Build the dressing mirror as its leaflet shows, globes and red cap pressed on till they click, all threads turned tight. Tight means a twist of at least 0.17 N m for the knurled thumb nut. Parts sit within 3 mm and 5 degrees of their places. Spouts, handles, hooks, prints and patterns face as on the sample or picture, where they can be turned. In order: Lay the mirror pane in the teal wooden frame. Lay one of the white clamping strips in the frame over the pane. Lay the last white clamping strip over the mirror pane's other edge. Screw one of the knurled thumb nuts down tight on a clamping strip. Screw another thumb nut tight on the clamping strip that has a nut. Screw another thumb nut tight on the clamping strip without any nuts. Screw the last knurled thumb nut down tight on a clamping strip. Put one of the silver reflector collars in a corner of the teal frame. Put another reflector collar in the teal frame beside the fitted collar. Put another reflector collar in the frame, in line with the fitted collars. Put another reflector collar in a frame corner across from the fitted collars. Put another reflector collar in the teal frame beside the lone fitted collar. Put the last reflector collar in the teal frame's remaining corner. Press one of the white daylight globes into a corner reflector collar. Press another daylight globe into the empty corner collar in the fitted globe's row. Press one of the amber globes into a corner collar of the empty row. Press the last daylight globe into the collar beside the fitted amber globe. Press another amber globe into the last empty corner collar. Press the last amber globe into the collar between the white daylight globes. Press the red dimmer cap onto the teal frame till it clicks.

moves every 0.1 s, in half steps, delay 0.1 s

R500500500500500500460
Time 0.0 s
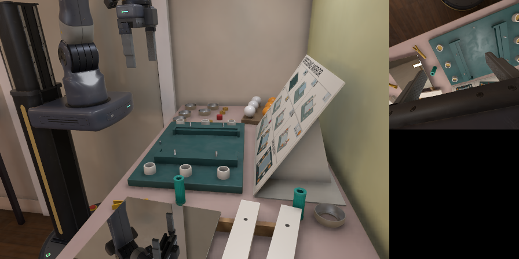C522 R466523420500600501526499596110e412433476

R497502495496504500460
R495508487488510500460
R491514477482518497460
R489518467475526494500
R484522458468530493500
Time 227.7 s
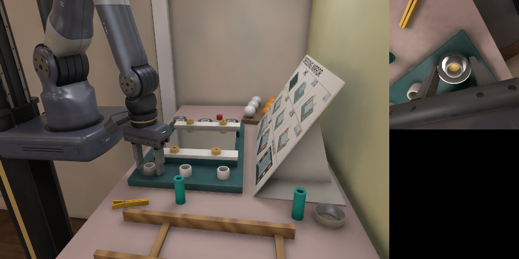C522 R466588401500600500415500552061e451446409

hold
R498490501
R498472501
R503450501
R513430502
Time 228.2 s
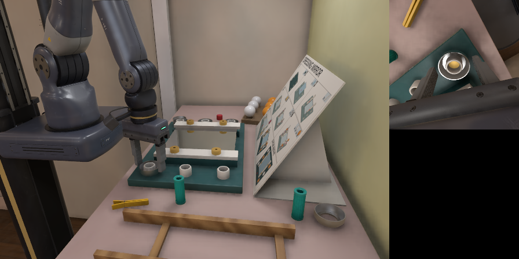C522 R466584401500600500415500552067e449444411

R527432519
R543458556
R547486591
R534498612
R520500623
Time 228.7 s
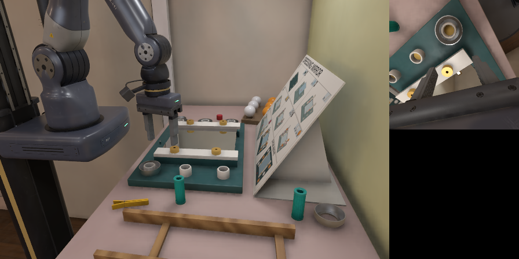C522 R475573415499600499415500552067e441437424

R510500627
R509500628
R506500627504500500500
R504502628
R504502628
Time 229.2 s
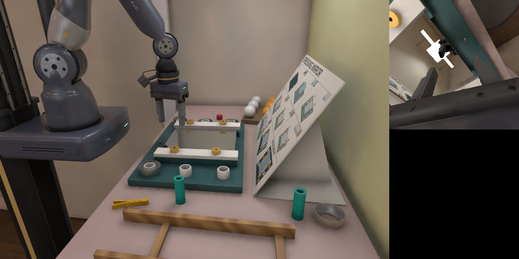C522 R477573448499600499415500552067e442437440

R505500625
R504500619
R503500610
R504500600
R503502591
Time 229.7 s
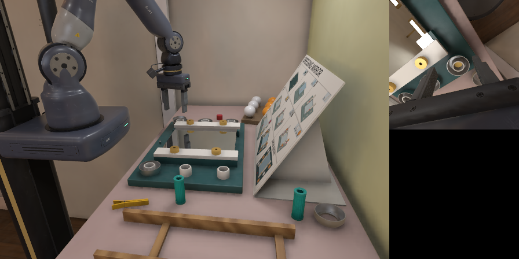C522 R478573480499600499415500552067e443440457

R503502582
R501502572
R501502560
R502502550
R500504539
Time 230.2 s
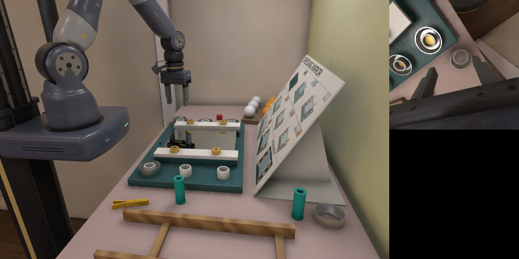C522 R479573500499600500415500552067e444444468

R500506531
R500506519
R501506509
hold
R500500500
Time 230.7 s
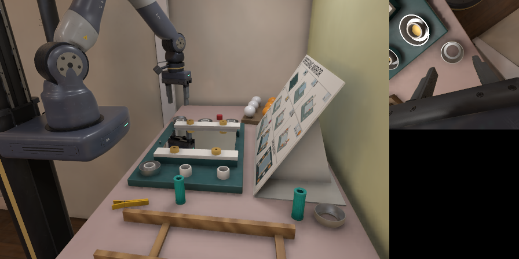C522 R479575506499600500415499552067e445447472

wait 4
R498498497
hold
hold
hold
R500518496
R499538491
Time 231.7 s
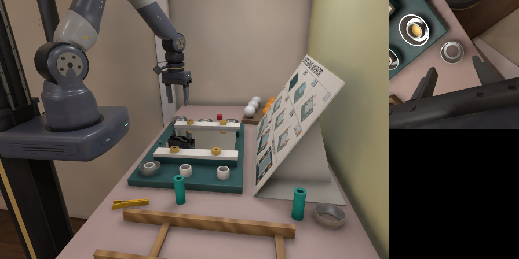C522 R479575506499600500415499552067e445447472

R499554491
R499558494
R498554497
R499542498
R499530498
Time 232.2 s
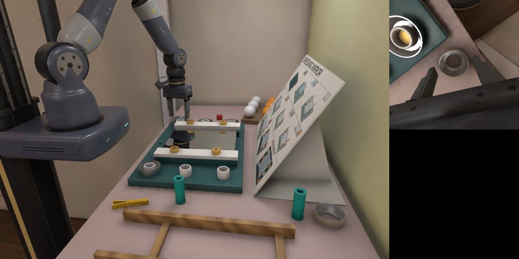C522 R479590505499600500415499552067e452454478

R499520498
R499510498
hold
hold
hold
R500498500500500500484
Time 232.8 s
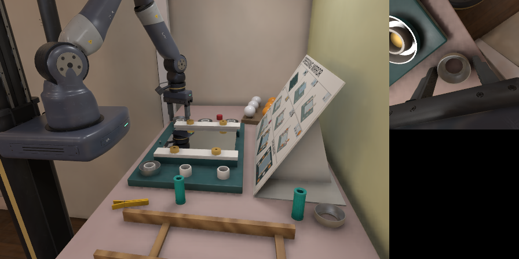C522 R479594505499600500415499552067e455457480

hold
hold
hold
R499486498
R499464498
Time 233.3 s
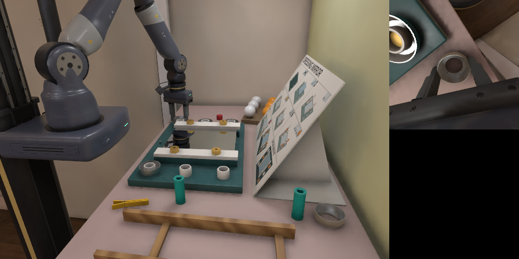C522 R479593505499600500415499552053e455457481

R499438498
R498416497
R491396493
R479386489
R471408464
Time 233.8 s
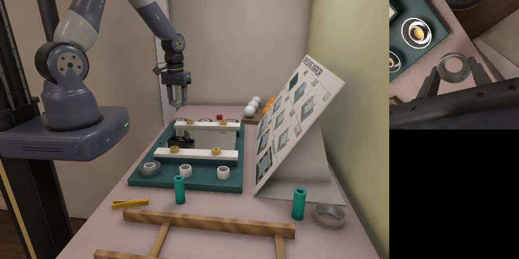C522 R478572504499600500415499552053e445446471

R469454421
R481488386
R498500373
R510502368
R516502367
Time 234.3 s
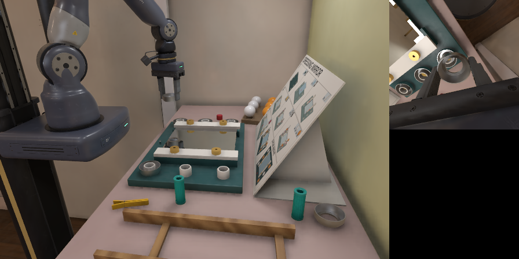C522 R474563479499600501415499552053e433436454

R519502365
R522500366
R523500367
R522500366
R523500370
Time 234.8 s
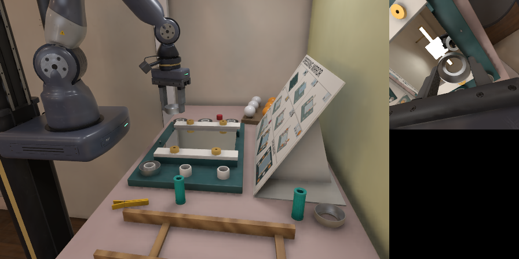C522 R480563444499600502415498552053e433434440

R522500373
R520502378
R518504389
R518508401
R517512411
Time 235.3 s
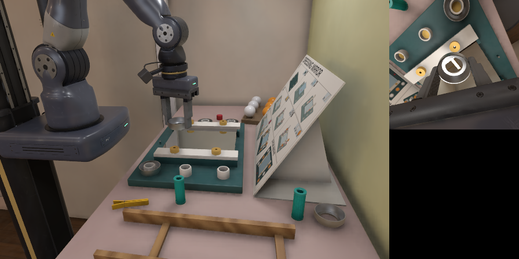C522 R485564416499600502415498552053e438436427

R515518424497500499500
R510524438
R507528456
R504530472
R503528486
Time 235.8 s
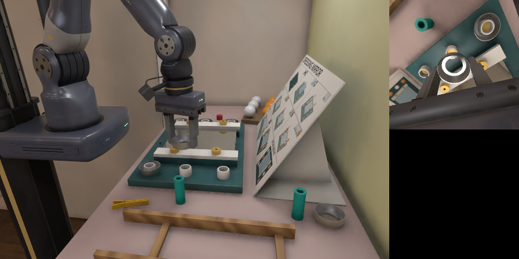C522 R488569398500600501415499552053e445440418

R501522495
R499514498
hold
hold
R500498500
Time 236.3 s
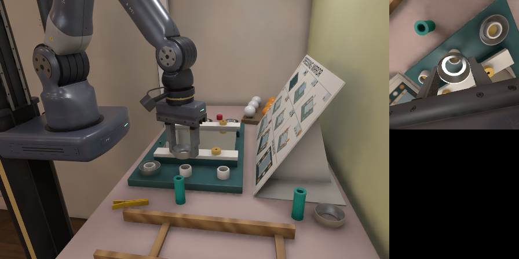C522 R488574396500600501415499552053e449443415

hold
hold
hold
R499498503
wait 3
R498520501
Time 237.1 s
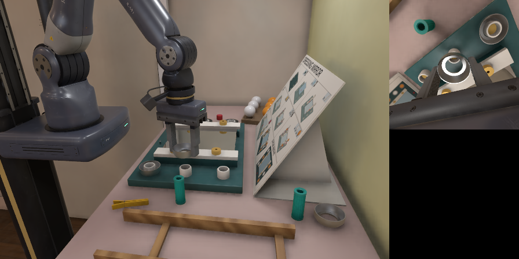C522 R489574396500600501415499552053e449443415

R499540503
R501544502
R501538502
R498532501
R498528501
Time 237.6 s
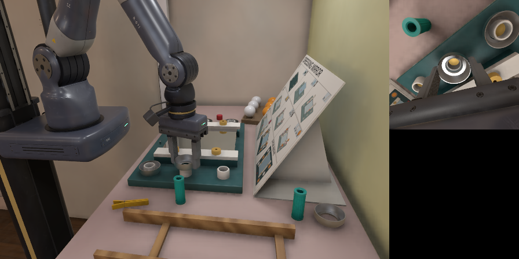C522 R489583397500600501415499552053e455448412

R498524501
R500518500
R497510499
hold
hold
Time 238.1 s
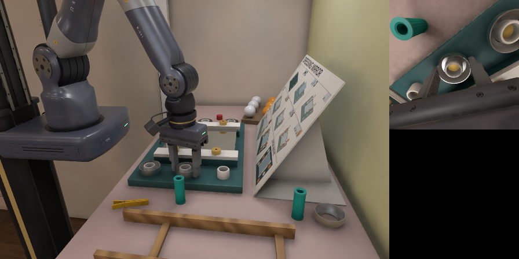C522 R489588397500600500415500552053e459451410

R498500501500500500514
hold
hold
hold
R499488498
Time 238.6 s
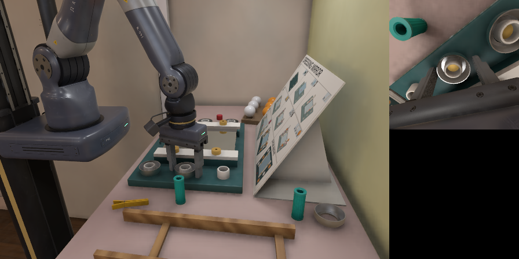C522 R489588397500600501415500552067e459451410

R499468498
R505448492500502500500
R519436482502504499500
R541440459505508497500
R564456436507512496500
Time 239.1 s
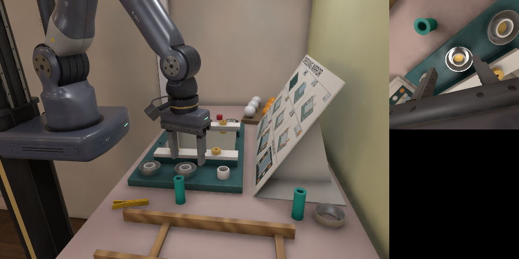C522 R492577394501600501416500554067e453446413

R579474422509514495500
R586486418509516492500
R586494418509516492500
R588498417508516490500
R589498423508516490500
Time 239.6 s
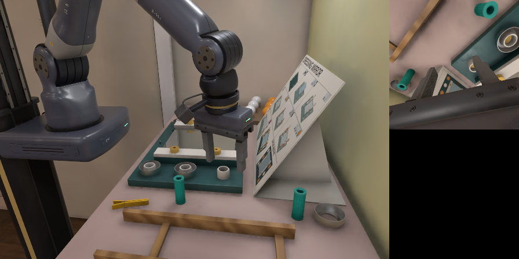C522 R514572373507599510424499565067e458453402

R586498430507516491500
R581498440507514491500
R579498448507514491500
R572498461505512492500
R571498474503510493500
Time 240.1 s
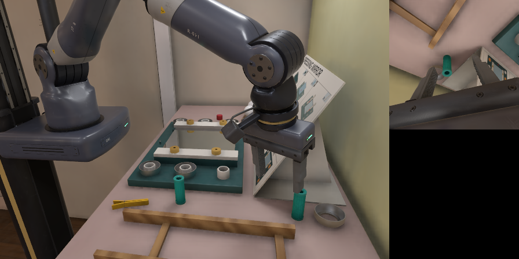C522 R537572357515598515434499575067e468470391

R562498484503508493500
R555498490501506495500
R545500494501506495500
R539502495502506496500
R526506496
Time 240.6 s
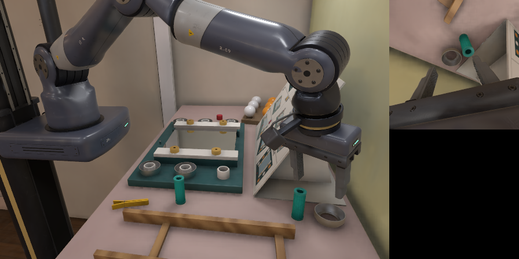C522 R553572353520596517439499579067e475484388

R515508498
R504506500
hold
hold
R498498501
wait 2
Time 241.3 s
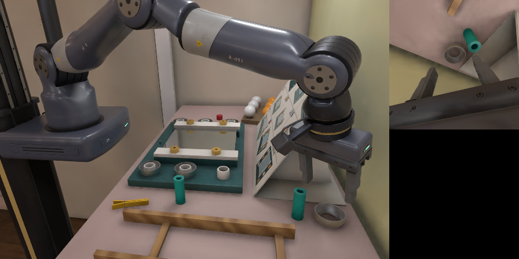C522 R556574352521596517439499580067e477489387

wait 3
R504516507499506498497
R509534511499510498500
R514548515500508500500
R513552513500508500500
R511544510
R509536507
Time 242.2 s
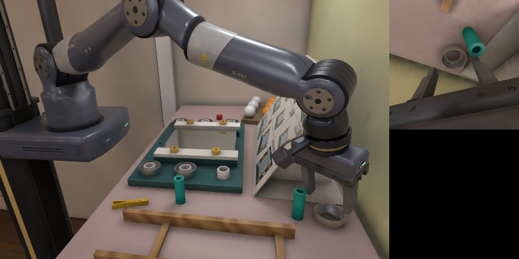C522 R559583355522596515445499583064e480494388

R508530505
R506528506
R504522507
R502516503
R501508502
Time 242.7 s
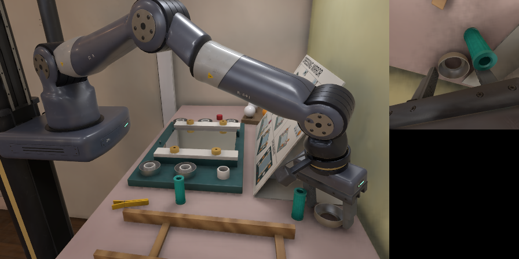C522 R561592357522596515445500584064e482500388

hold
hold
hold
R498498501500500500487
hold
hold
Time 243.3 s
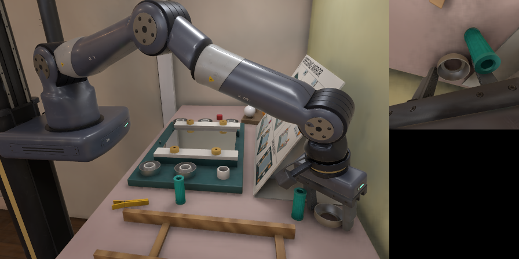C522 R561593357522596515445500584059e482501388

hold
R497488495
R496470489
R497446483
R498426480
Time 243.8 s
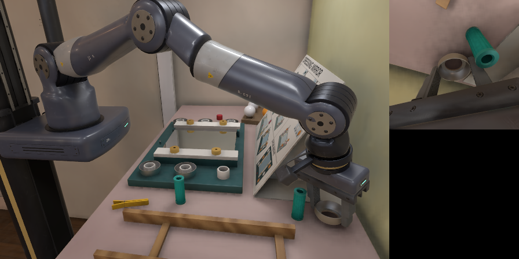C522 R561589355522596515445500584053e482500388

R494408482
R488394488
R464400491500496500500
R426428486500490500500
R398460493502486499500
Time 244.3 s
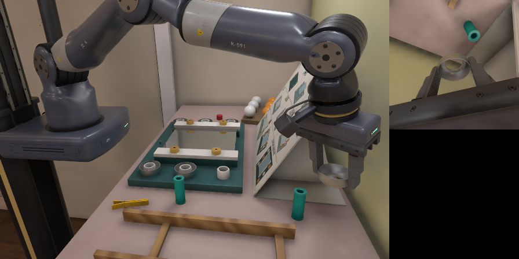C522 R558567352522596515444500583053e477487388

R386484517500482500500
R394496549501478502500
R410500575501476502500
R426500591501476502500
R439500597500478500500
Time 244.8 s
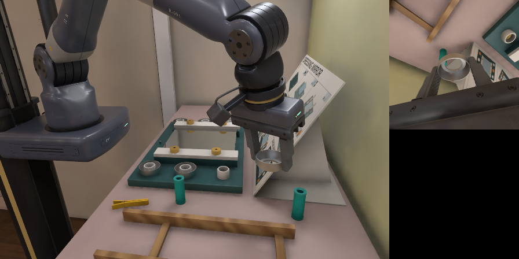C522 R529562361519596520429500571053e462463392

R450502593500480500500
R454504583501482502500
R461510575501484502500
R466514564501486502500
R472520554501488502500
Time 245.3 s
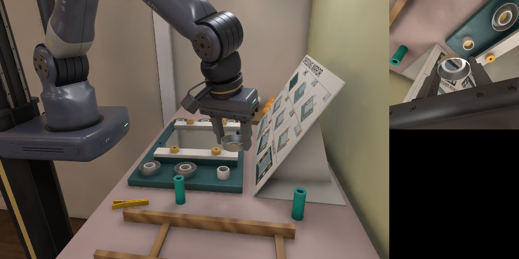C522 R517564384516596522418500558053e455451404

R477526544500492500500
R485530530500494500500
R490530515
R496526505
R498518501
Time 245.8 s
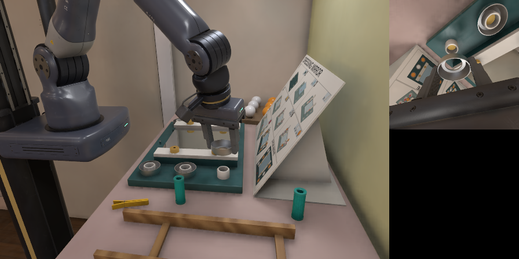C522 R512571392514596523415499553053e456450407

R498510501
R498504501
hold
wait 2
R500518500
R501538502
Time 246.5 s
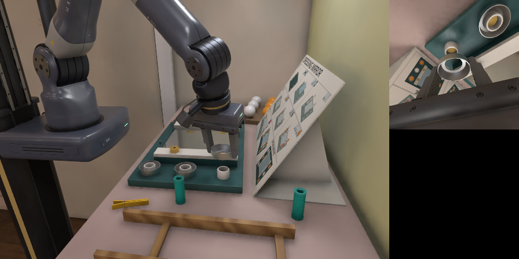C522 R512573392514596523415499553053e457452406

R501544502502500499500
R500538500
R497532499
R498528501
R498524501
